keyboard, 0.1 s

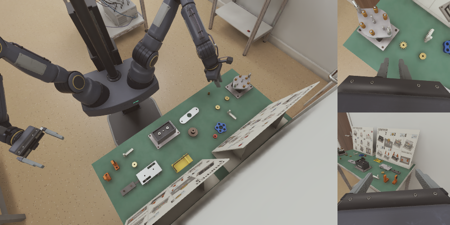R -486 677 189, 92 20 -33, -32 -11 -94, 110. L 232 809 583, 42 90 -15, -35 1 -94, 25. Base. Camera 890, -4 89 45, 100 4 0

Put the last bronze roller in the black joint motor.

L> a12 f7 s5 e1 j1
